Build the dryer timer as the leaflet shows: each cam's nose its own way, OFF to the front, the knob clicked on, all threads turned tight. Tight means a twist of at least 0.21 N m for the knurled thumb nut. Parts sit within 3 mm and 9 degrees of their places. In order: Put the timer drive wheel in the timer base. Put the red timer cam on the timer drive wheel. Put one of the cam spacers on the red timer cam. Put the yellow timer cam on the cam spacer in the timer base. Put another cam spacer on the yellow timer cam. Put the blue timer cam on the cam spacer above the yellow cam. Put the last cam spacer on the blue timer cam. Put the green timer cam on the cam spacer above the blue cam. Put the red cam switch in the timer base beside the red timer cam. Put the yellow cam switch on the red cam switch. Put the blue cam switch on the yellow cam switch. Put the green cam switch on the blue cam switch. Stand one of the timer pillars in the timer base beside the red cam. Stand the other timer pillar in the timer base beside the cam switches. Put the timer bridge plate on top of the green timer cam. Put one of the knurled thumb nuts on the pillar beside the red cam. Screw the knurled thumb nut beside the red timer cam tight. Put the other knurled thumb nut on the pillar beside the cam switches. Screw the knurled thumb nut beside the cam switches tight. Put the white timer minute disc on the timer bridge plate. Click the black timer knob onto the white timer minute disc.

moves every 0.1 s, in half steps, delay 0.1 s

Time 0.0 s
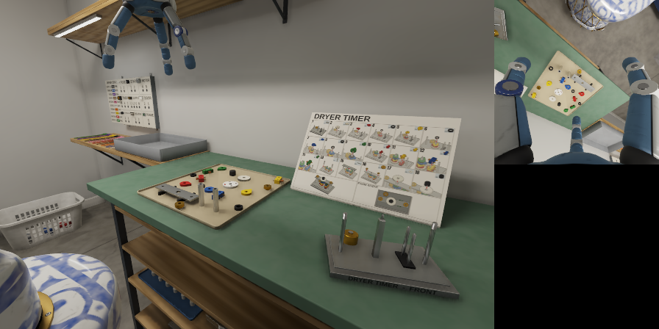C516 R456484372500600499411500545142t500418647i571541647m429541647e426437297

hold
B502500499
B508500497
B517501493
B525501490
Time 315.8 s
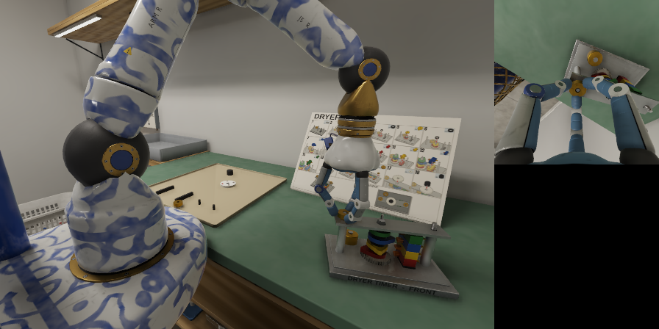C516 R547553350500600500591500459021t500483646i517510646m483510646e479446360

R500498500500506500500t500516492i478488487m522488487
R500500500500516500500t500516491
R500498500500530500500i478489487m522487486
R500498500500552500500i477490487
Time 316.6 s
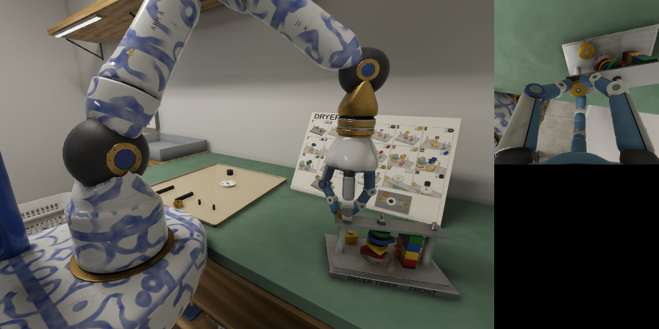C516 R547553350499600500552500415021t500485645i519502645m488517645e479447364

Ri465499480m521468478
Ri467502482m520466478
R498498498500500500500i468504483m520465478
R498498498500506500500t501523486i467504481m521464476
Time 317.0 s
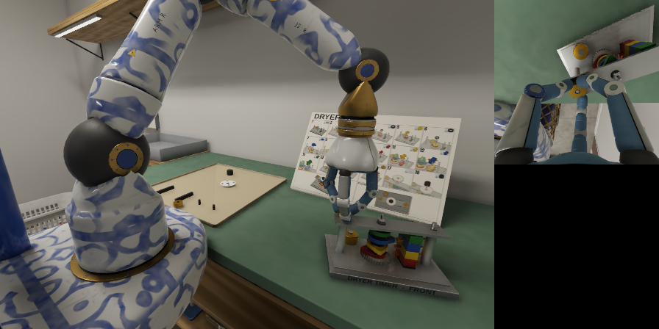C516 R548553351500600500540500408019t500485645i516499644m488518645e480448366

R498498498500534500500t501524485i466504480m522462474
R498498498500558500500t501524485i465506480m522461473
R496498498500542500500t501524485i466507481m521460473
R492498498502516500500t501525484i468505482m520458472
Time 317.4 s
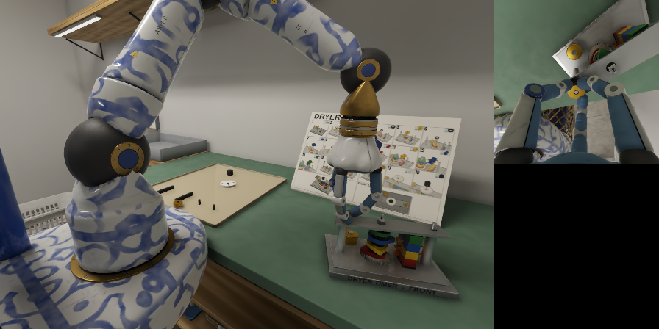C516 R548553350500600499514499401018t500485645i513502644m490519645e480449368

R492498498t501525484i468506483m519456472
R492498498500502502500t501525484i468507483
Rt501526484i468508483
Rt501525484
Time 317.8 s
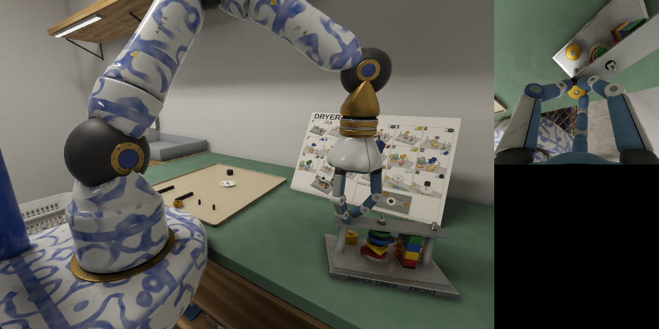C516 R548553350500600500511500401018t500485645i513502644m490520645e480449369

Rt501520489i474505487m521465476
Rt500507497i492499497m509488495
Rt500499500i500499500m500501500
Ri500500499m498501500
Rt500499499i499501499m497500500
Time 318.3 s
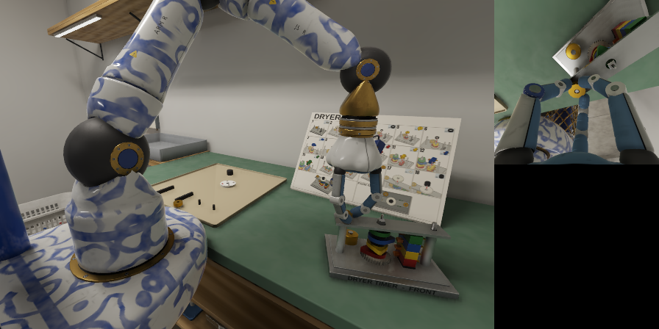C516 R548553350500600500511500401022t500483646i517502645m491521645e480449369

Rt500499499i499502499m497500500
Rt500494500i503505500m493500500
Rt500492501i505508501m491497501
Ri506509501m492494501
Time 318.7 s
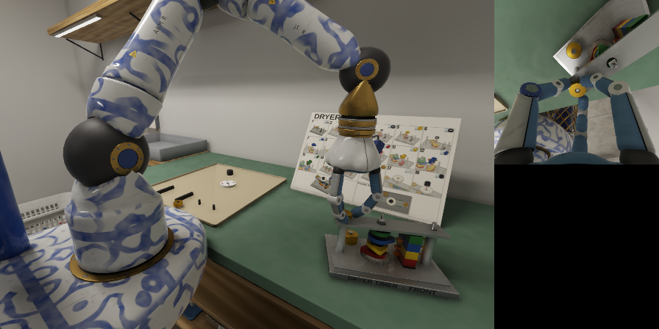C516 R547553350500600500510500401029t500479645i520505645m486521645e479449369

Ri504509502m494494501
Ri501504501
Rm498498501
hold
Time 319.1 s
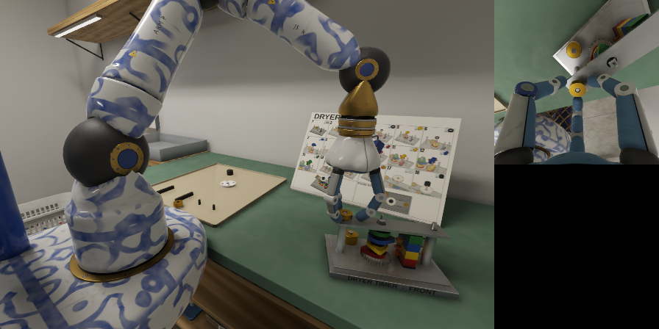C516 R547553350500600500511500401037t500474646i523514646m478514647e479449369

Rm499499500
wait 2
R500488502
R496474504500498500500
R484466514500492500500
R468466527500486500500t500501500i498499500m501499500
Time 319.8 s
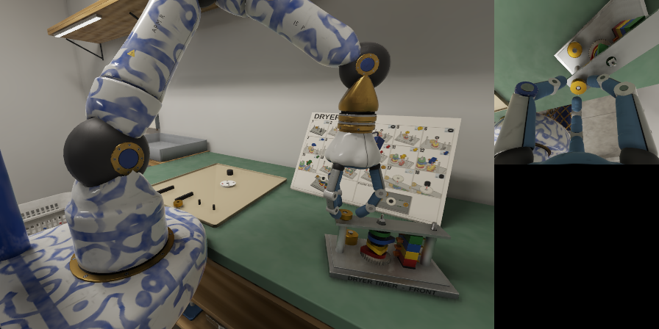C516 R547550351500600500511500401037t500474646i523514646m477513646e478448368

R449482545500476500500t500504499i494497498m506496498
R433504559500468500500t500501500i499499500m501499500
R425514569500466502500t500505499i494496498m506496498
R421516573500464502500t500499501i502501501m498501501
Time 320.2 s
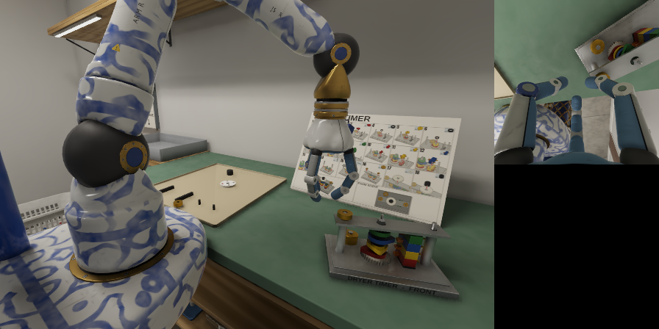C516 R534547362501600500531500405031t500476646i520512646m480511646e463441361

R417518571500464502500
R417518569500464502500t500497501
R415518567500462500500
R413518562500462500500
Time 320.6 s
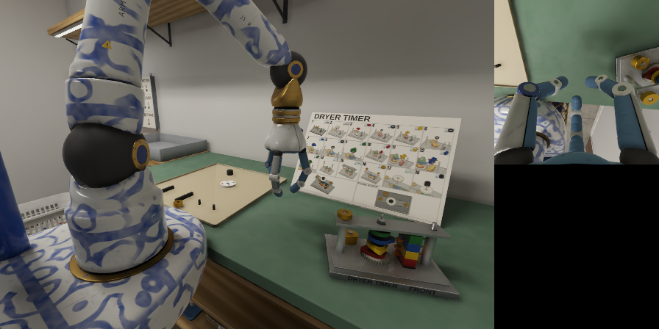C516 R519550376500600499554499416033t500476647i521512646m479512646e457438356

R409516558502462502500
R407516556502462502500
R403518550500464502500
R401518544500464502500
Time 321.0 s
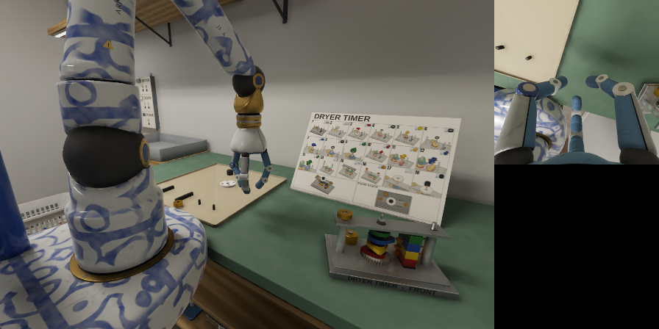C516 R499554389501600499576499435034t500475647i522512646m479512646e453437350

R401516540502462502500
R399516536502462502500
R399516534500464502500
R397516534500464502500
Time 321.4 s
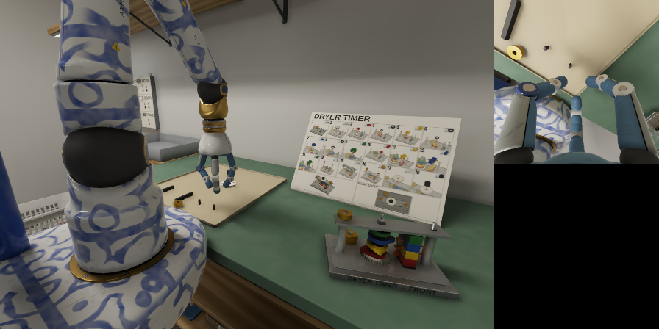C516 R474559399501600499593499463034t500475647i522512646m479512646e449437349

R401516532500466504500
R408516528500468504500
R430518523502474502500e468506527
R452520515502484502500
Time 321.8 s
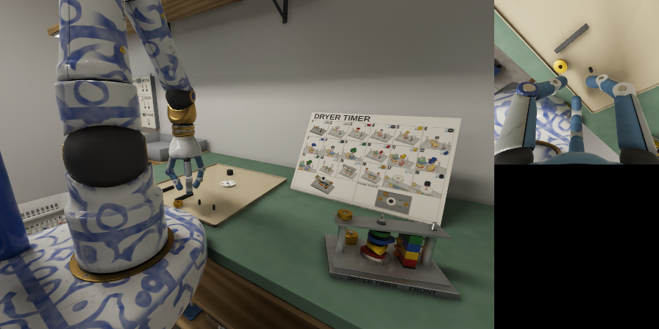C516 R455562405501600499599499485034t500475647i522512646m479512646e444437353

R476518508500492502500
R492516504
R498510502
R500504500
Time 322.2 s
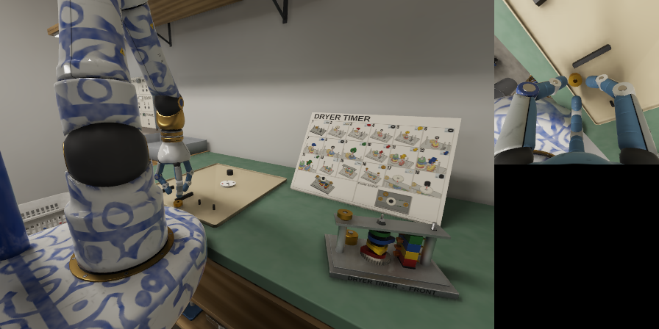C516 R448566407500600499600500493034t500475647i522512646m479512646e440439359

hold
hold
hold
R502508498t500499500i501501500m498501500
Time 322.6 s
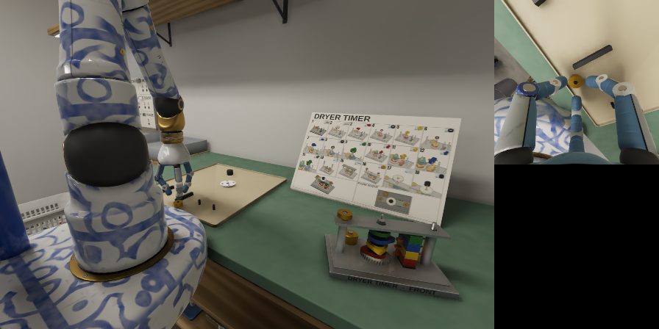C516 R448567407500600499600500493034t500475647i522512646m479512646e439439359

R504518498
R504526498t500499500
R502530498502498500500
R500526498
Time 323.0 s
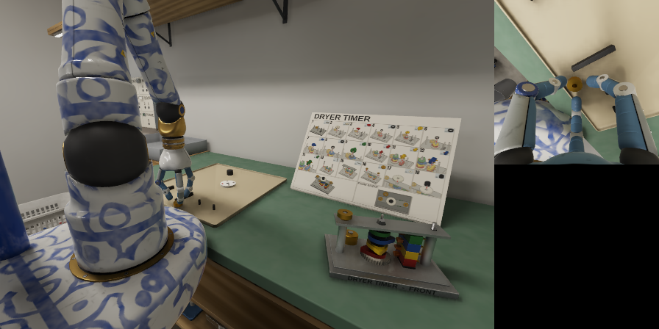C516 R449572406500600500600500493037t500474647i523513646m477513647e438441364

R500518500
R502510500
hold
hold
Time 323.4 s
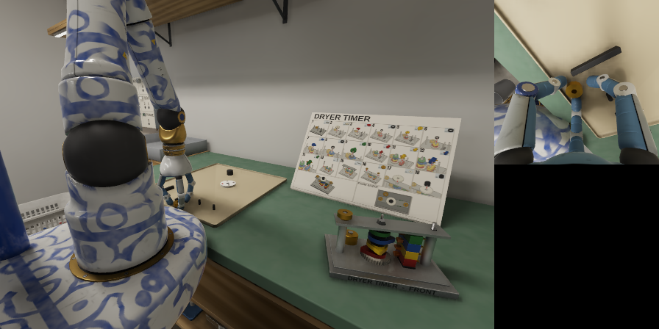C516 R449575406500600500600500494037t500474647i523513646m477513646e438442367

Rt500503500i498499500m502499500
Rt500505500i496498500m504498500
Rt500505500
Rt500505500i496497500m504498500
Rt500505500i496497500m504498500
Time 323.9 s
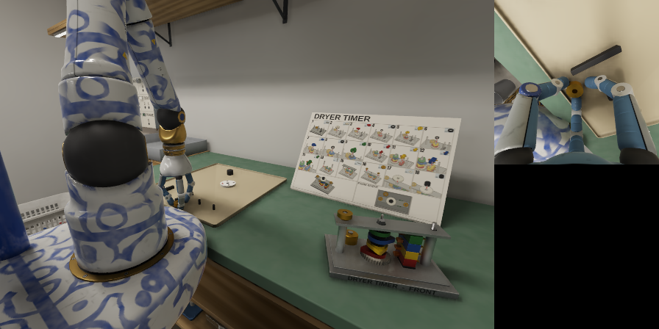C516 R449575406500600500600500494028t500479647i519511646m480511646e438442367

R500500500t500506500i496497500m504498500
Rt500500499i496498500m499500500
Ri496498500m499500500
Rt500504499i498499499m503497499
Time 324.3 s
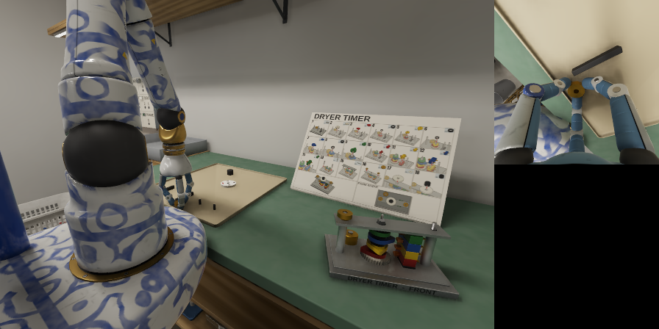C516 R449575406500600500600500494024t500480647i516509647m481512647e438442367

Rt500509498i495497497m508495497
Rt500512496i491495495m512493495
Rm513492494
Ri490494495
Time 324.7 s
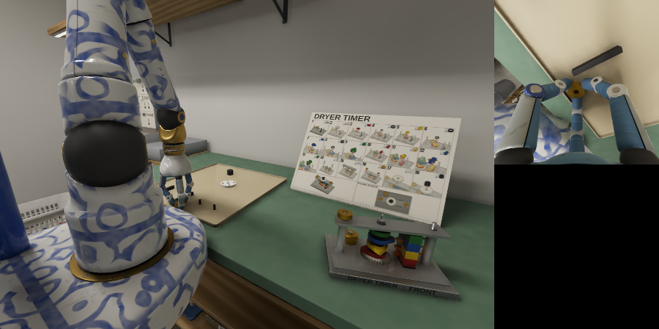C516 R449575406500600500600500494021t500483647i515508646m482511647e438442367

hold
Rm511492495
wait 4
R500502500
hold
hold
R500488500t500508496i491496495m510492495
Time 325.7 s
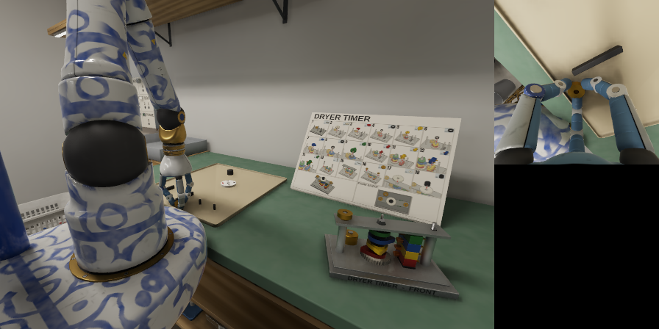C516 R449575406500600500600500494021t500483647i515508646m482511647e438442367

R504472498500498500500t500508497i492497496m509493496
R518454490500490500500t500507497i493497497
R536446481500480500500m509493496
R561454469500466500500i494497497
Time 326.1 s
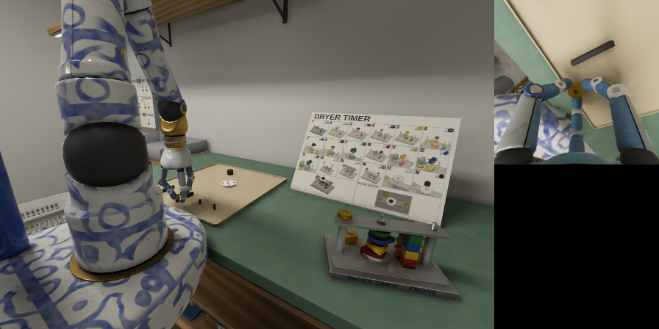C516 R452568405500600500600500499021t500482647i514509646m482511647e440439360

R579470461500454500500t500507497m508494496
R589480456500448498500
R591484454498446498500t500506497
R591484456498446498500
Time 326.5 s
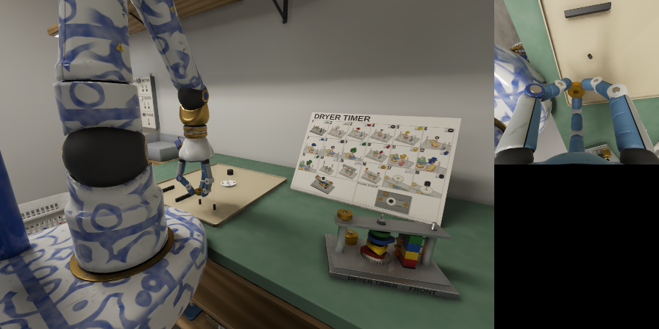C516 R469561396499600501594500533022t500482647i514509646m481511647e449436348

R593482456500444498500
R593482454500444498500t500506498i495497498
R593482454498446498500
R593484456498446496500
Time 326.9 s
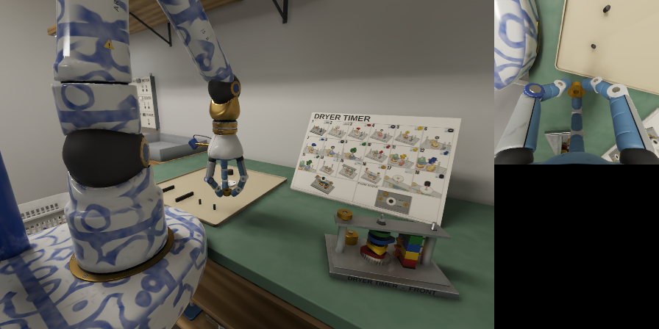C516 R491557385498600501569501573022t500482647i515508646m482511647e454436342

R593484456500446496500
R591482454500446498500
R591482454498446498500
R593484456498446496500
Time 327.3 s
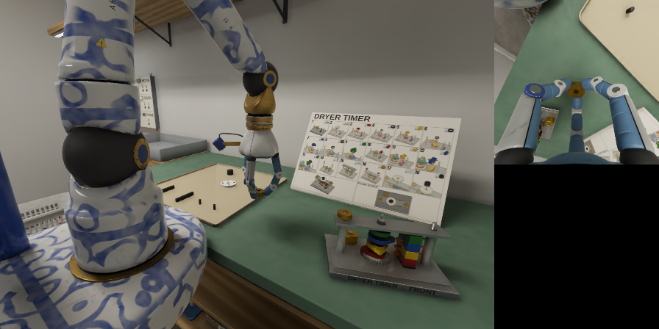C516 R511553375499600501534500594022t500482647i515508646m482511647e456437348

R593482454498446496500
R593482454498446498500
R593482454500446498500e549520543
R591482456500446498500
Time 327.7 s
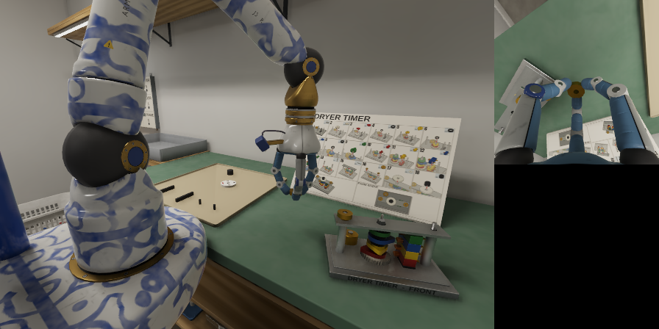C516 R532549366499600500493500600022t500482647i515508646m482511647e465440358

R589482456500446498500
R589482454500446498500
R589482454500446498500
R589482454500446498500
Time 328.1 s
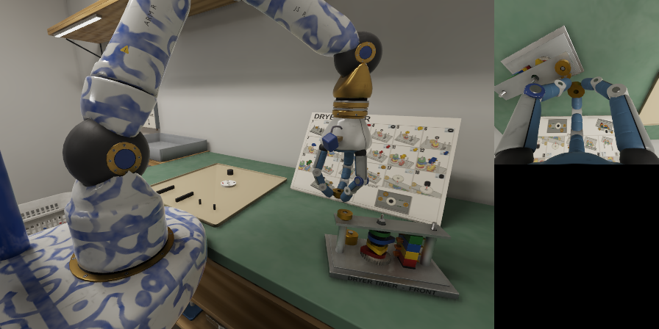C516 R549545357499600500458499591022t500482647i515508646m482511647e476444361

R591482454500446496500
R589482456500446496500
R587482456500446498500
R581488459500450498500e566542483
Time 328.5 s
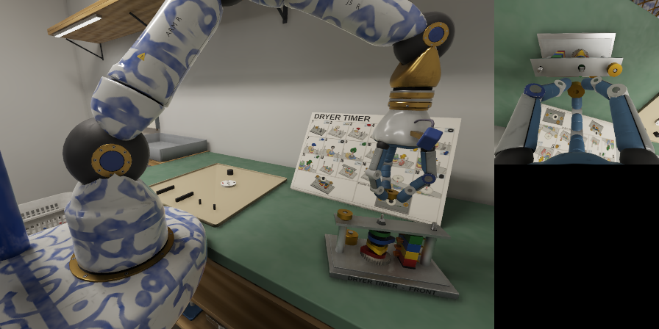C516 R569542347499600500425499566022t500482647i515508646m482511647e491451358

R573500463500456498500
R552522475500468498500
R530538485500482498500
R512532496e512508488
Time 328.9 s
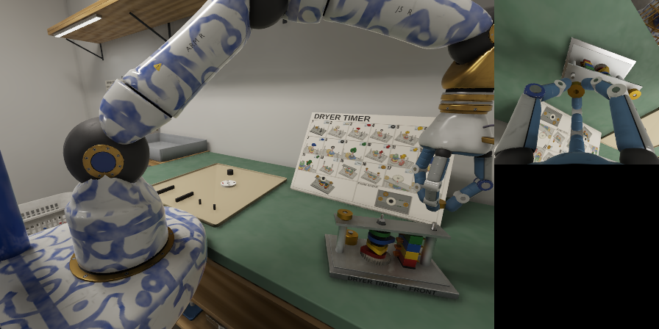C516 R583544340498600500409498542022t500482647i515508646m482511647e505461354

R504520500500498498500e502498488
R500510500e498496492
R500506500e498498492
Re498498496
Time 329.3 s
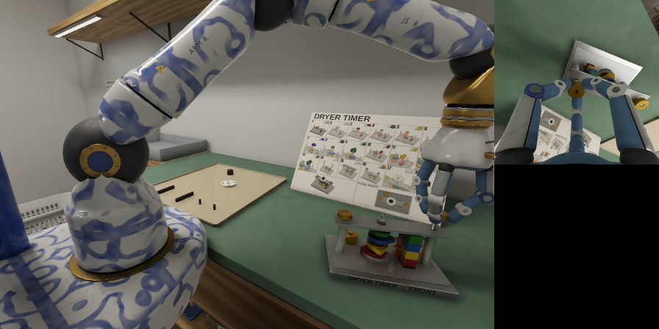C516 R584548340499600500408499540022t500482647i515508646m482511647e507462352

hold
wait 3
R500500502498500498500
R498504504
R498508502
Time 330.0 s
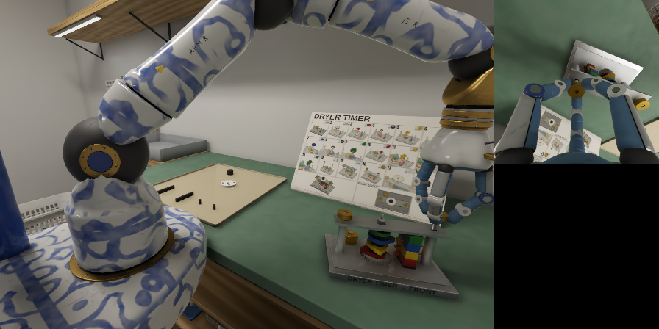C516 R584549340500600500409500540022t500482647i515508646m482511647e507462352

R500512500
R500516500
R500514500e504504492
Re502502490
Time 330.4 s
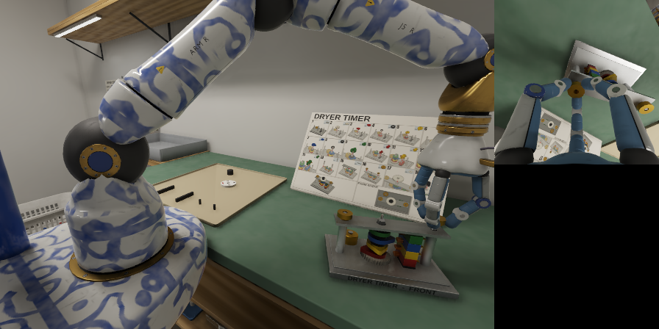C516 R584551340500600499408500540022t500482647i515508646m482511647e507462352

R500500500
hold
hold
R498500500500550500500t499509496i490496495m512491494
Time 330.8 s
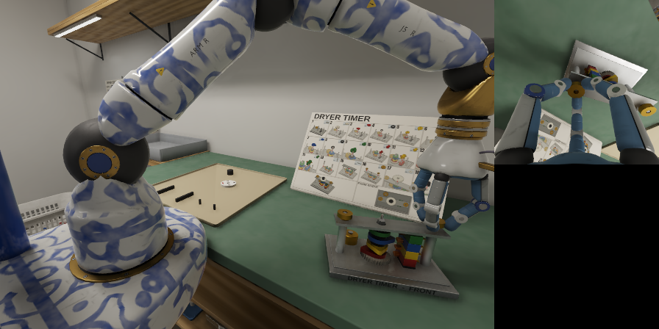C516 R584552340500600499408500540022t500482647i515508646m482511647e507462351

R498502502500600500500t499512495i487495494m515490493
R498502502502616500500t499512495m515489492
R498500502502618500500t499512495i487495494e503510530
R498500504500616500500t499511495
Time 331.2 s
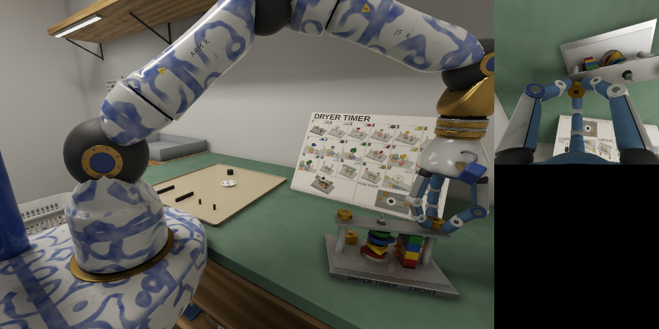C516 R583552340500600500457500590021t500483647i515508646m482511647e507463354

R498500504500618500500
R500502504502616500500
R500502504502618500500e505518530
R502500504502616500500
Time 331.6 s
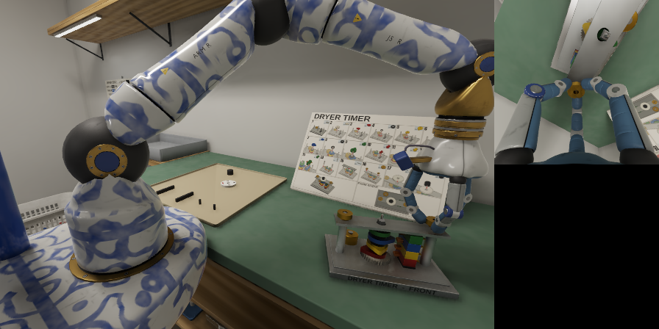C516 R583552341500600500553500584021t500483647i514508646m482511647e508466362

R502502504500616502500
R502502502500618500500e506524528
R502500502502616500500
R502502502502616500500
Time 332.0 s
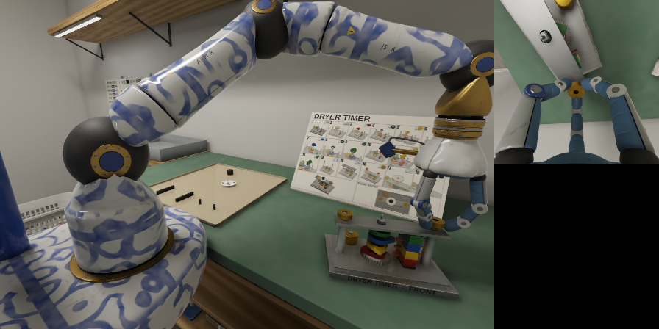C516 R584552341500600499599500512021t500483647i514508646m482511647e509471368

R504502502502618500500e506524524
R502502500500618500500
R502502500500616500500
R502502500500616500500e506526520
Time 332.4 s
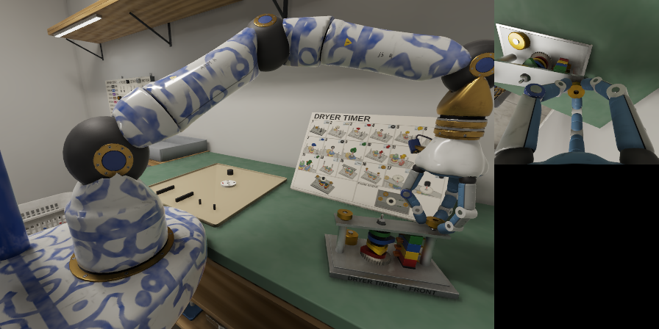C516 R584552341500600499571500430021t500483647i514508646m482511647e510476372

R502502498500618500500
R502502498502618500500
R500502498502616500500e506524514
R500502498500618500500
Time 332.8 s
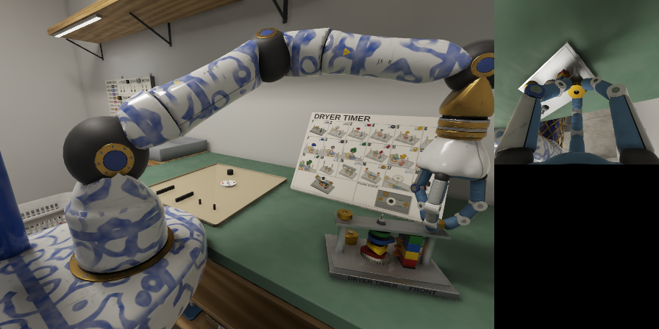C516 R585552341500600500501500400021t500483647i514508646m482512647e511480375

R500502498500618500500
R498502498500616500500e504524514
R498502498500618500500t499510495i487496494m514488492
R498502498500618500500
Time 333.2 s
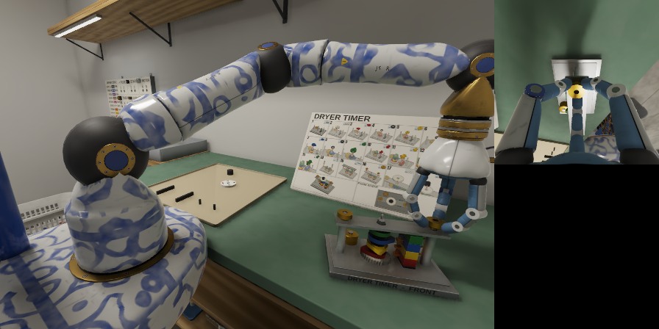C516 R584553340500600499415500447021t500483647i515508646m483512646e512486378

R496502500502608500500t499508497i490497496m510491495e504522510
R498502500500568500500t500503499i497499499m504497499
R498502502500524500500t500499500i501500500m500501500
Ri501501500m499501500
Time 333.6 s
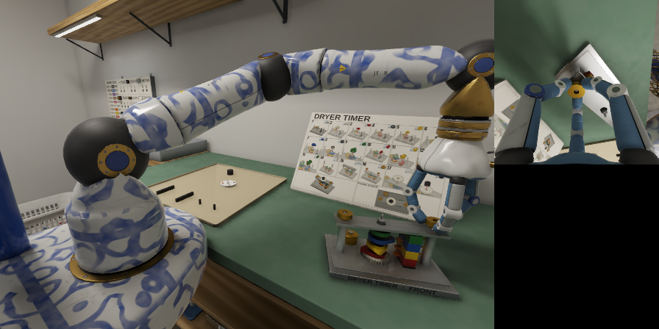C516 R584552340500600499400500497023t500482647i516508646m483512647e513489380

R500502500500490500500t500499500i501501500m498501500
R502502500500448500500t500498500i501502500m497501500
R502500500500406500500t500494500i504503500m495502500
R500498500498388500500t500493500i505504500m496501500e498482492
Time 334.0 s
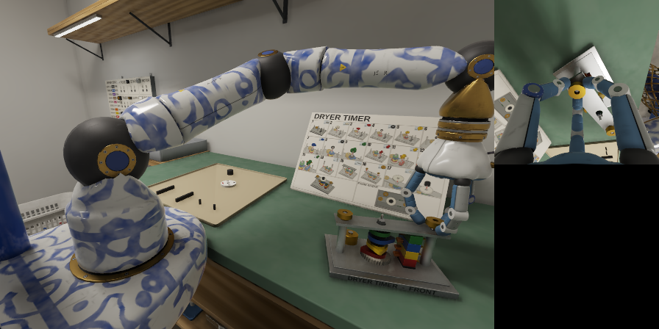C516 R584553340500600500405500470027t500480647i518510647m480513647e513488379

R500498502498384500500i504503500m498500500
R502498504500382500500t500498500
R502498502500382500500m500499500e496480488
R500498502500382500500
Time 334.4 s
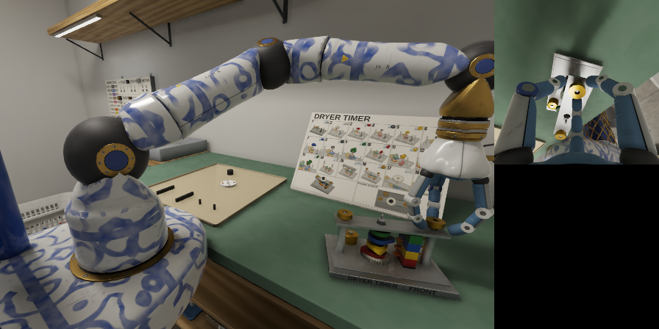C516 R585553341500600500463500407037t500474647i522513647m477514647e512483377

R498500504498384500500
R498498502500382500500e494478488
R498498500500384500500
R498500500500382500500
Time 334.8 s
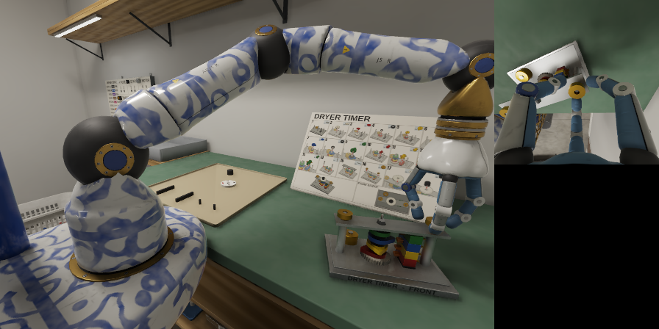C516 R584553341500600500550500413036t500474647i522513647m477513647e511479374

R498498502500384500500
R498498502500382500500e494482484
R496498500498384500500
R496498498498384500500
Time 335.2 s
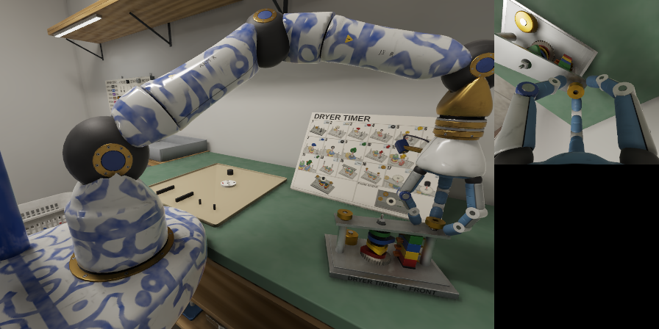C516 R584553342500600499600500496036t500474647i522513647m477513647e509472369

R498498498500382500500
R498500498500384500500
R498500498500384500500e496484478
R498498498498382500500
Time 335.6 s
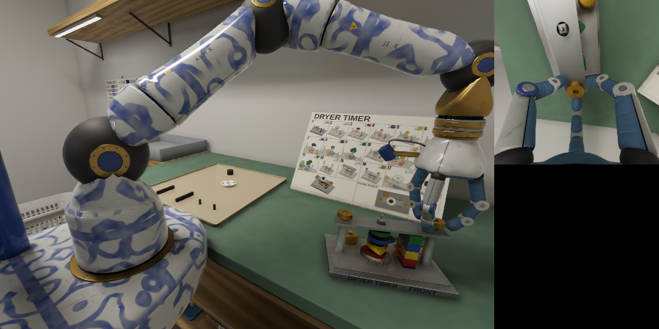C516 R583552341500600500574500568036t500474647i522513647m477513647e508468364

R500498496498384500500
R500498496500384500500
R500498498500384500500e500488476
R502498498498382500500
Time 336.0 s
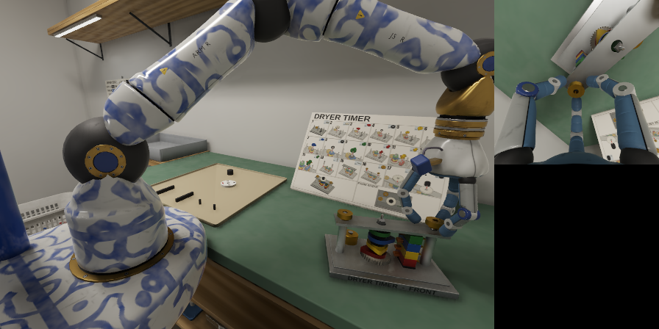C516 R583552340500600500482500598036t500474647i522513647m477513647e507464357

R502500498498384500500
R502500498500384500500
R502498498500392500500t500504500i498498500m503498500
R500498498500432500500t500506500i496497500m505497500
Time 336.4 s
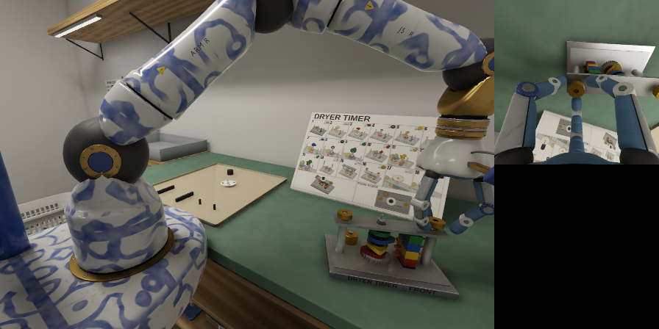C516 R584552340500600499413500550035t500474647i522513647m478513647e507462351

R500500500500476500500t500506500
Rt500506500i495498500m505497500
Rt500506500i495498500m500500499
Rt500501499i495498500
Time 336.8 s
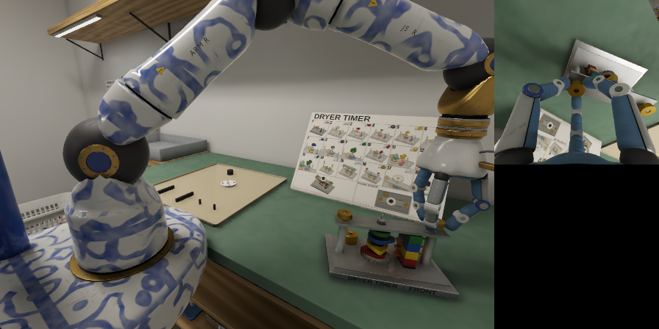C516 R584552340500600500408500540025t500480648i518510647m481511647e507462350

Ri495497500
R498500500500508500500t500506498i497497498m507496498
R498500500500550500500t500511497i493495496m512494496e498504518
R498500502500594500500t500512496i492495495m513493495
